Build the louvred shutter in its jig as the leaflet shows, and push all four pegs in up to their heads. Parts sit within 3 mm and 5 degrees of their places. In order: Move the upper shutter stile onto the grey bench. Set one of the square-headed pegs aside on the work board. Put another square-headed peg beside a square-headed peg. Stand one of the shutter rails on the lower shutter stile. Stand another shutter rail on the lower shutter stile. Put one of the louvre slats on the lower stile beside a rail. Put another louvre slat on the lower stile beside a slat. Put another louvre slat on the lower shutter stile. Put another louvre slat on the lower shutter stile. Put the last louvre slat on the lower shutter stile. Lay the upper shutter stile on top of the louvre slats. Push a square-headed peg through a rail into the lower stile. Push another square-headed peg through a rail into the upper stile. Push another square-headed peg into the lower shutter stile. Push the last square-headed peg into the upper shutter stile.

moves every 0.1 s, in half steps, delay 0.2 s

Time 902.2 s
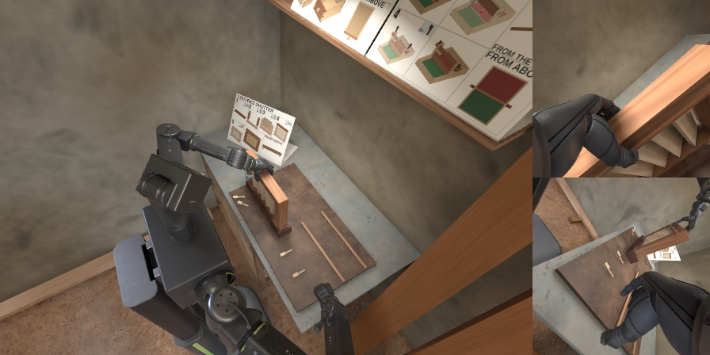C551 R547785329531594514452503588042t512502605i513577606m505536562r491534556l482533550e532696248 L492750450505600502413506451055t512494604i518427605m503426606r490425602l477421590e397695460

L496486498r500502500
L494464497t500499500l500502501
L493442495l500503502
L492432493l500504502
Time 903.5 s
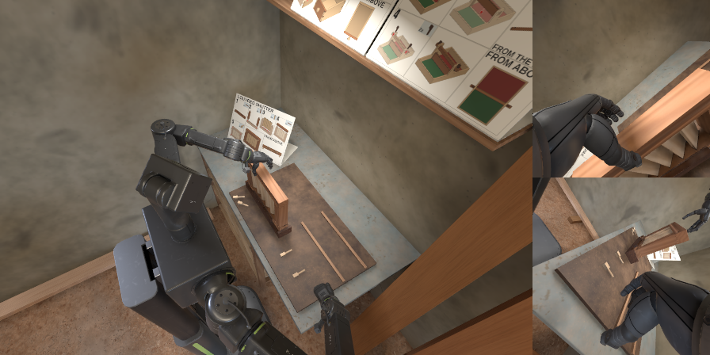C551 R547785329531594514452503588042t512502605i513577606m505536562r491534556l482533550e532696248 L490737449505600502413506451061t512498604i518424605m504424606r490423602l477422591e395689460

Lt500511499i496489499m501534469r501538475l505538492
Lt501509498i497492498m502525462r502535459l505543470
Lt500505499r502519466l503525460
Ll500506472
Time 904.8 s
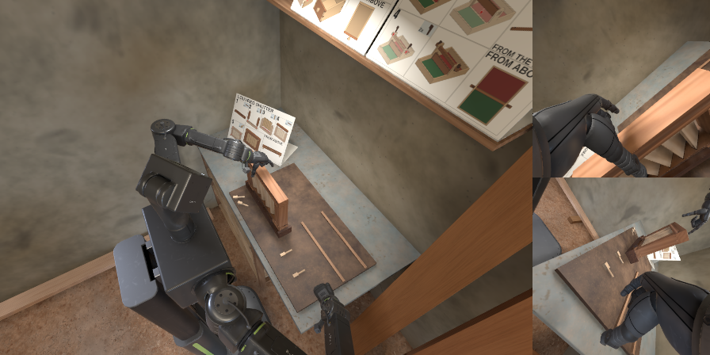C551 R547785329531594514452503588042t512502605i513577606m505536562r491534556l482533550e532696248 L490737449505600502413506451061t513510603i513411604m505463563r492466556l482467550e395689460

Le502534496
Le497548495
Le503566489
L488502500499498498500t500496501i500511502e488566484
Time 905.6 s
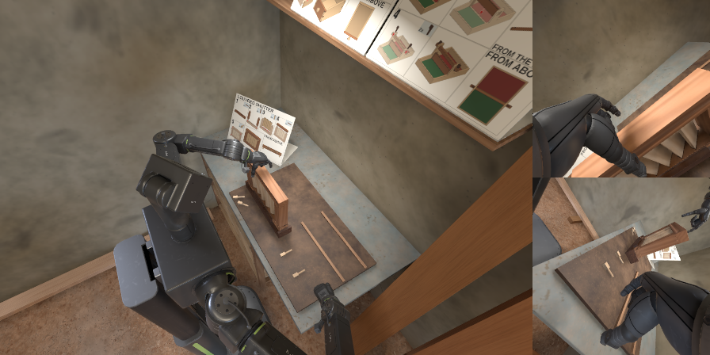C551 R547785329531594514452503588042t512502605i513577606m505536562r491534556l482533550e532697248 L489738449506600501414506450051t513506604i513421605m505463563r492466556l482467550e393703457

L414568515483470482500t500488500i500512500
L422592518483466482500t500489500i500505500
L434610518481466483500t500490500i500505500
L446618518480466482500t500501500i500502500
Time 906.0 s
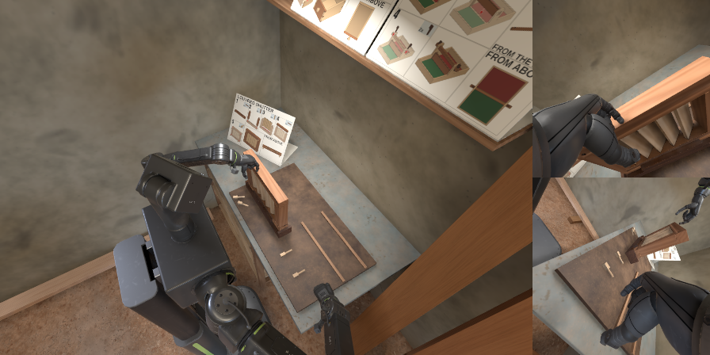C551 R547785329531594514452503588042t512502605i513577606m505536562r491534556l482533550e532697248 L476744451515599493421508439028t513491605i513438605m505463563r492466555l482467550e378721440

L450622518480468482500t500492498i501514497m500500498r500500499l500500499
L452622517482468481500t500498500i500501500m500500499r500501500l501500500
L452622517482468481500t500496500
L452622517482468481500t501491498i501505498r500500499e498526429
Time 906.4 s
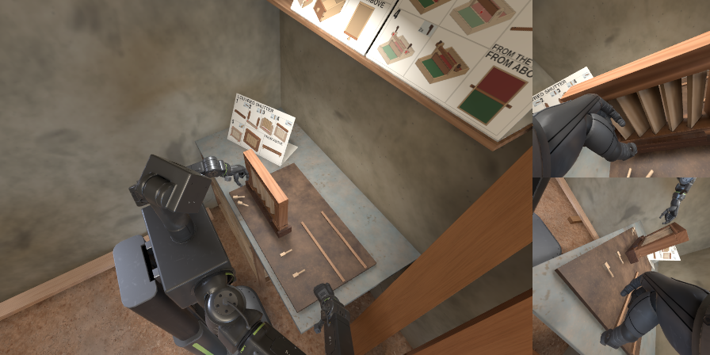C551 R547785329531594514452503588042t512502605i513577606m505536562r491534556l482533550e532697248 L466764454528595485437507423017t513484604i513444605m505463562r492466555l482467550e368732417

L455618515482470481500t499498500i499498500m500500501r500499500e504520447
L459614513483472482500t499501501e508520463
L469600511487478486500r500500501e515520478
L481586507493486492500
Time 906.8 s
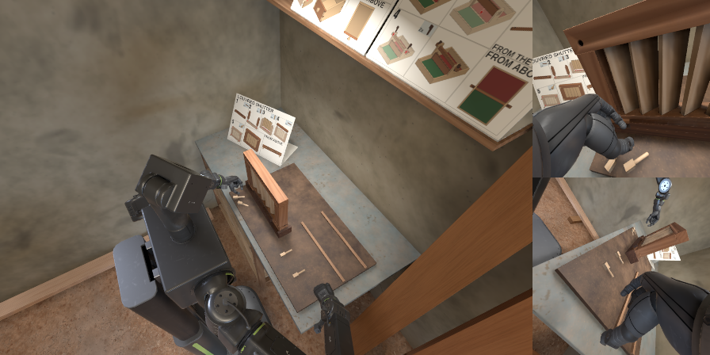C551 R547785329531594514452503588042t512502605i513577606m505536562r491534556l482533550e532697248 L458786457542589481453503412007t513476603i514448604m506463562r492466555l483467550e367737404

L490558503
L496530500
hold
hold
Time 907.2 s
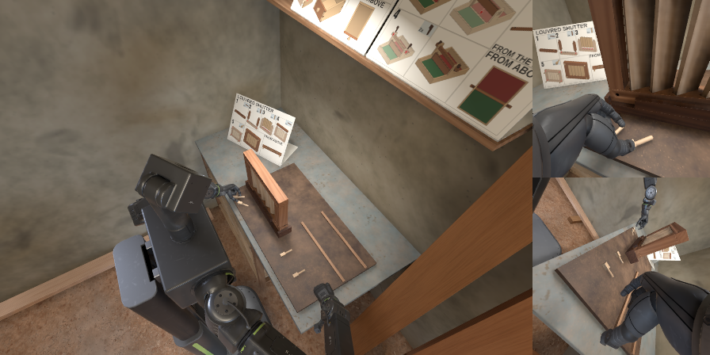C551 R547785329531594514452503588042t512502605i513577606m505536562r491534556l482533550e532697248 L455802459550585480462500407014t512479605i513443605m506463563r492466556l483467550e369740402

hold
L497520499500504500500
L496540500500506500500
L496550500
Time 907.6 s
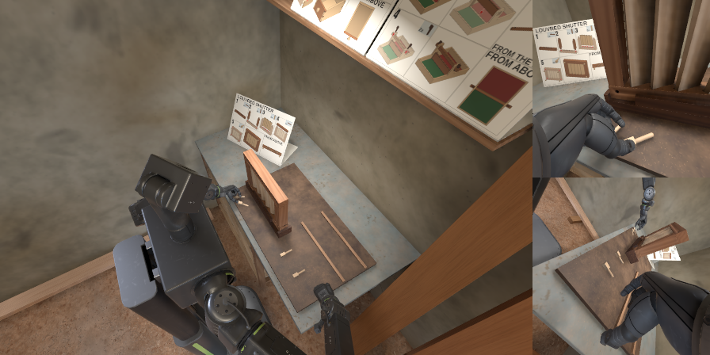C551 R547785329531594514452503588042t512502605i513577606m505536562r491534556l482533550e532697248 L454803459549585480463500407014t512479605i513443605m506463563r492466556l483467550e370740401

L497546502
L498530501
hold
hold
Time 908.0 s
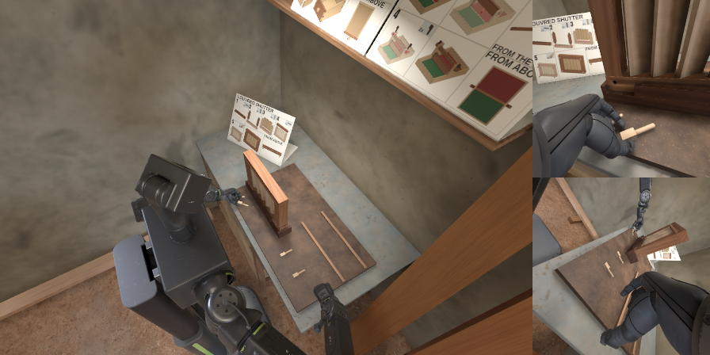C551 R547785329531594514452503588042t512502605i513577606m505536562r491534556l482533550e532697248 L454811459549585479460500408014t512479605i513443605m506463563r492466556l483467550e371740406

Lt499499499
hold
Lt499496499i500502500
Lt499495500i500504500
Lt499496500
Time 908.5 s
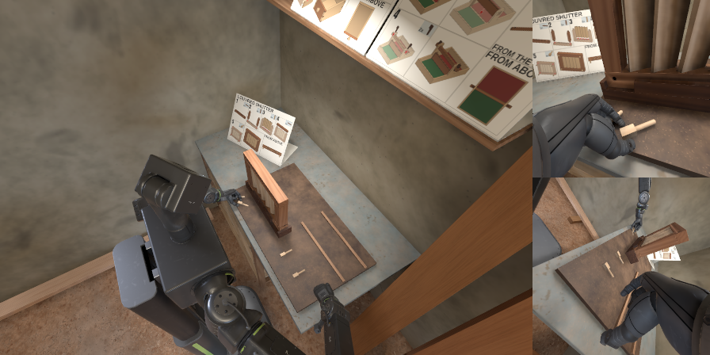C551 R547785329531594514452503588042t512502605i513577606m505536562r491534556l482533550e532697248 L454813459549585479460500408014t513479604i513443605m506463563r492466556l483467550e372741406

Lt499496500i500505500
Lt500496500i501505500
Li501505500
Lt500495500i501506500
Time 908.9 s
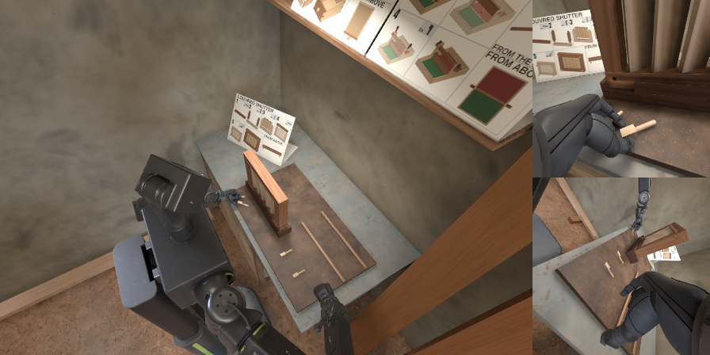C551 R547785329531594514452503588042t512502605i513577606m505536562r491534556l482533550e532697248 L454812459549585479460500408009t513476604i513445605m506463563r492466556l483467550e372741406

Lt499495500i500505500
Lt499498499i500502499
Lt500493498i501506498m500500499r500500499
Lt500488496i502510496m500500497r500500497l500500498
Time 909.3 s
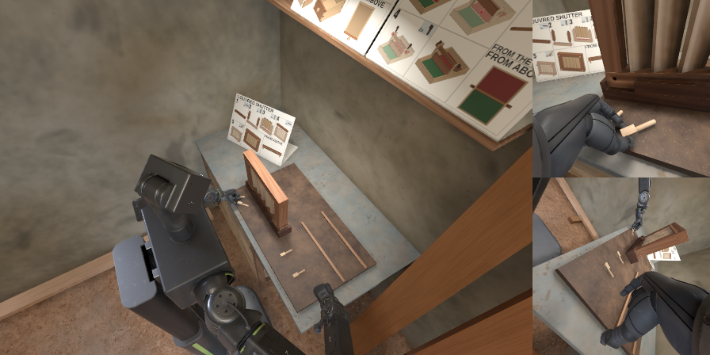C551 R547785329531594514452503588042t512502605i513577606m505536562r491534556l482533550e532697248 L454812459549585479460500408005t514475605i513450606m506463563r492466556l483467550e372740406

Lt500486496i502511496
Lm500500497l500500498
Lm500500497r500500498l500500498
Lr500500498
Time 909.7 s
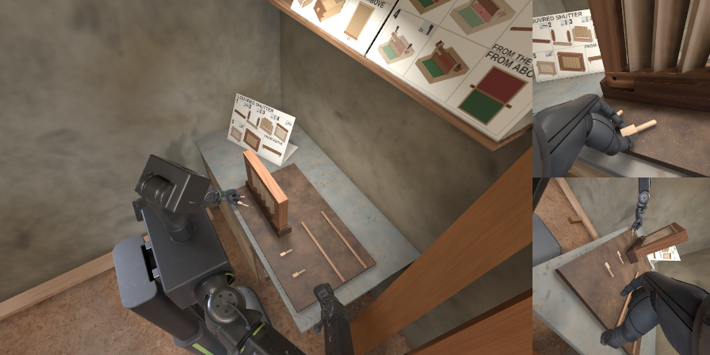C551 R547785329531594514452503588042t512502605i513577606m505536562r491534556l482533550e532697248 L454813459549585479460500408004t514474605i514452605m506463560r492466554l482467548e372741406

Lm500500497r500500498l501500498
hold
Lm500500498r500500498l500499498
Lm500500498r500500498l500500498
hold
L500500500m500500498r500499498l500499499
L498484501
L499468503500496500500
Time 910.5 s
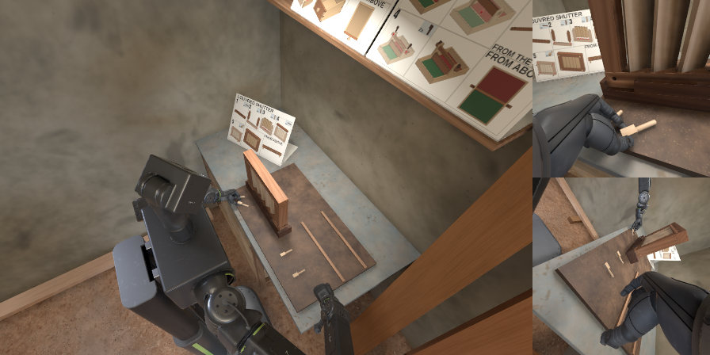C551 R547785329531594514452503588042t512502605i513577606m505536562r491534556l482533550e532697248 L454813459549585479460500408004t514474605i514452605m506463554r492467549l482467544e372741406

L499462505500488500500t501488497i501509497m500499499r499499499l500499499
L495468507500478500500t501492498i500506498
L494476510500468500500t501494498i500505498m500500501r500499500l500500501
L494482513500462500500m500501502r500500501
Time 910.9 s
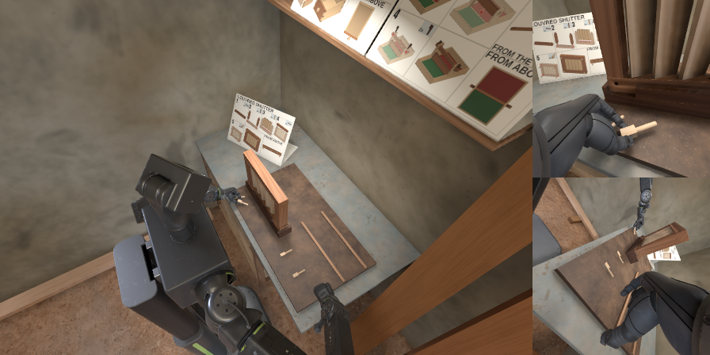C551 R547785330531594514452503588042t512502605i513577606m505536562r491534556l482533550e532697248 L454808460549585480463500407004t513473605i514451605m506463553r492465548l482465543e371741403

L495486515500458500500t501493498i501507498r500500502e556546421
L496490516500458500500t501492498i501508498r500500501e555538435
L494492517500458500500t501490497i501510497r500499500e554532445
L494492517500458500500t502489497i502511496m500499499r500499499l500500499e556530453
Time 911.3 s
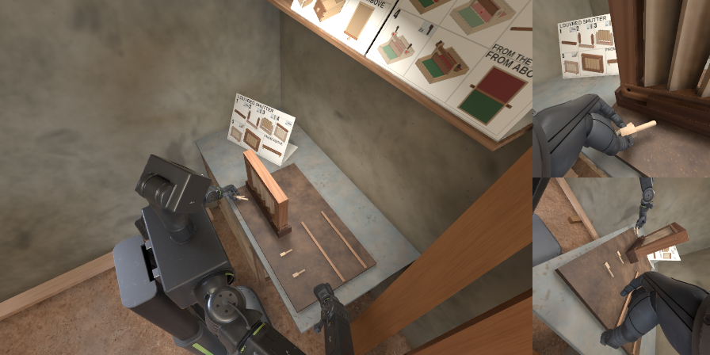C551 R547785329531594514452503588042t512502605i513577606m505536562r491534556l482533550e532697248 L453805462552585491483500401004t513473604i513451605m506463554r492465548l482465544e378749389

L494492517500458500500t502488497i502512496r500499498e558528457
L496492516501458502500t502488496e559524463
L496492516501458502500m500500499e559522470
L498492517503458501500t501488496i502512495e559520477
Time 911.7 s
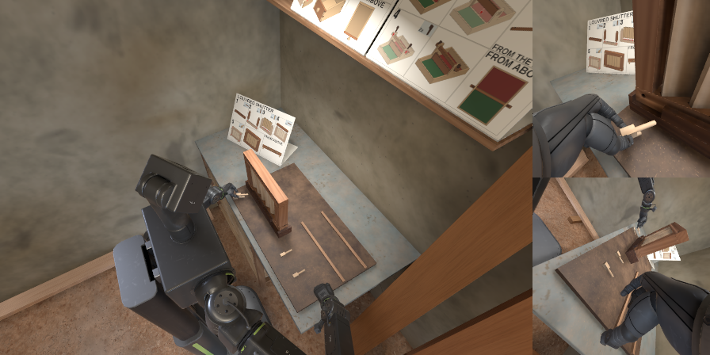C551 R547785329531594514452503588042t512502605i513577606m505536562r491534556l482533550e532697248 L452803466553585504509499400004t513473604i513451605m506462554r492464548l482465544e388754380

L500492516502460499500e552518486
L503494517500464500500e546516496
L508496518500472500500e539514507
L516496519501480502500t501490497i502510497e533512513
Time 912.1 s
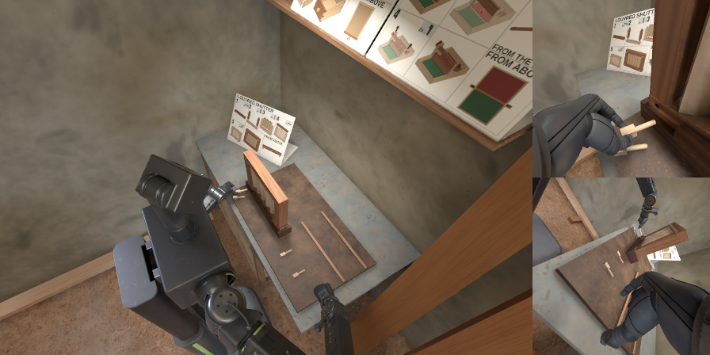C551 R547785329531594514452503588042t512502605i513577606m505536562r491534556l482533550e532697248 L452802469550585518534500406003t514472604i513451605m506462553r492464547l482465543e397758376

L513498514t500494498i501507498
L506498506500496500500t500495499i501506498m500500501r500500501
Lm500501502r500501502l501500501
hold
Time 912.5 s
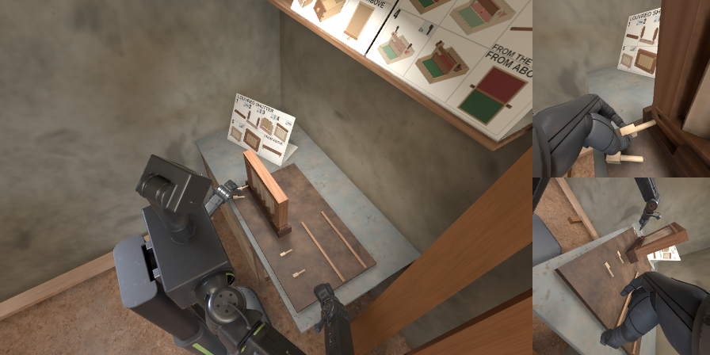C551 R547785329531594514452503588042t512502605i513577606m505536562r491534556l482533550e532697248 L454801472547585525547500412004t514472604i513450606m506462553r492464547l482465543e403760377

Lm500500502l500501502
L498500501
hold
hold
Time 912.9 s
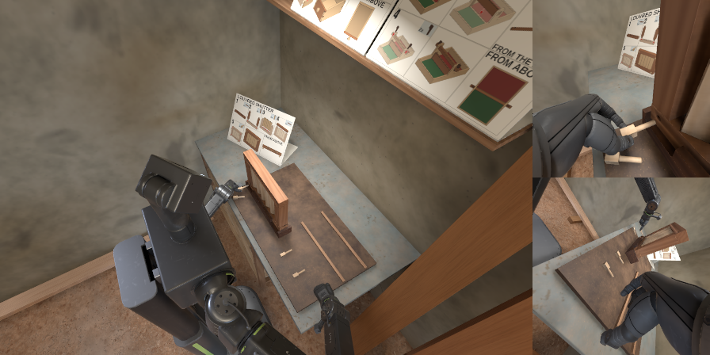C551 R547785329531594514452503588042t512502605i513577606m505536562r491534556l482533550e532697248 L454801473547585525547500412004t513474605i513451605m506463555r492465549l482466545e403760378

L498502501
hold
L497500502
hold
L498500501
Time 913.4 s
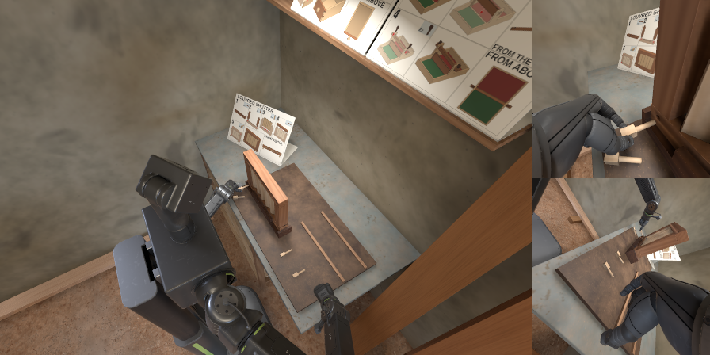C551 R547785329531594514452503588042t512502605i513577606m505536562r491534556l482533550e532697248 L455801473547585525547500412004t513474605i513451605m506463556r492465549l482466545e404760378

hold
L497498499501500497500
L494496501500500496500e482496506
L495496503499502494500e475494512
L500498504e478496518
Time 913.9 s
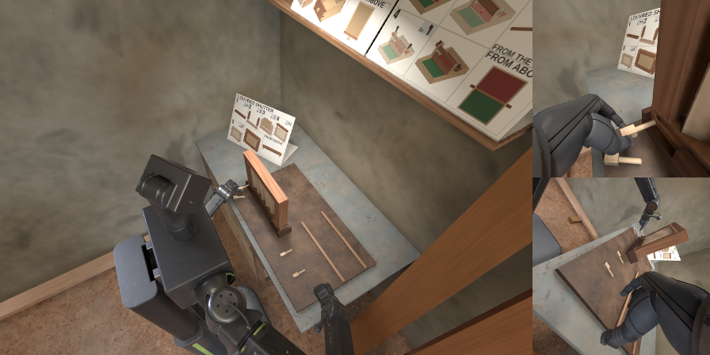C551 R547785329531594514452503588042t512502605i513577606m505536562r491534556l482533550e532697248 L454801473547584525547499412004t513474605i513451605m506463556r492465549l482466545e404760378

L506498506e488498519
L508500507e491498519
L510500506e491498519
L510498506e492500521
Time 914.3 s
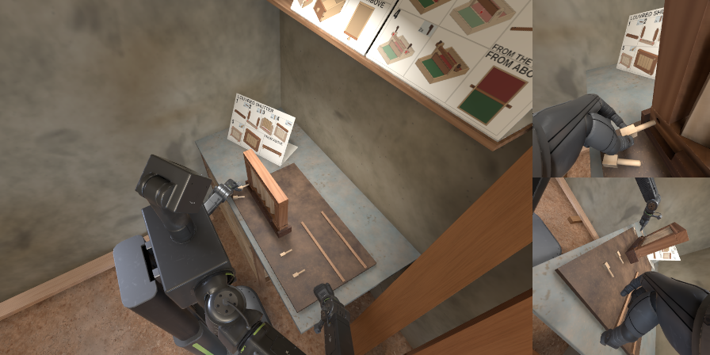C551 R547785329531594514452503588042t512502605i513577606m505536562r491534556l482533550e532697248 L455801474549584524547498412004t513474605i513451605m506463556r492465549l482466545e400759381

L514498508e495502524
L518498511e499502526
L522500515e500500532
L526500517e500500539
